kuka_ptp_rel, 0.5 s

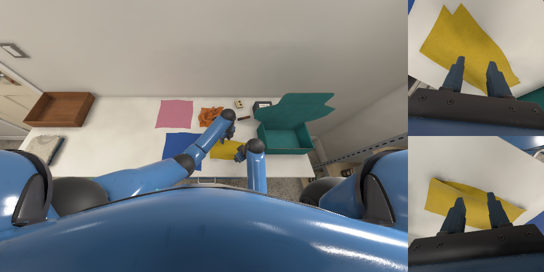R joints 1 -18 124 4 -100 -34, 345 -207 79, 10 7 -99, -55 83 0, 40. L joints -40 28 68 7 -98 -106, 459 -132 78, -11 -7 -99, 55 -83 0, 40. Torso joints 762. Base. Head 0 63. Camera 94 0 848, 46 0 -89, 0 -100 0

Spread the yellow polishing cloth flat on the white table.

R: PTP_REL {A1 -6.95, A2 0.72, A3 -3.80, A4 -2.62, A5 6.00, A6 23.80}
L: PTP_REL {A1 -1.42, A2 6.28, A3 -13.80, A4 0.53, A5 4.47, A6 -16.87}
